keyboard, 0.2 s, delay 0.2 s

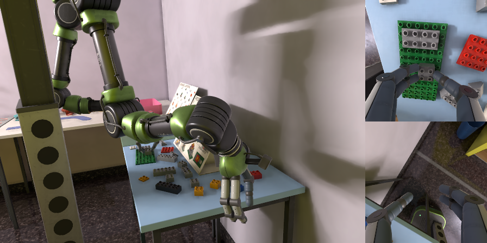R 119 349 509, 16 98 -13, -56 -1 -83, 52, tips 0 -35 145, 12 34 146, -12 34 146. L -205 456 1197, -6 100 0, 99 6 15, 25, tips 0 22 144, 12 -21 146, -12 -21 147. Base. Camera 492, -2 26 97, 100 6 0

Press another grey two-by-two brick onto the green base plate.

L> f4 x15
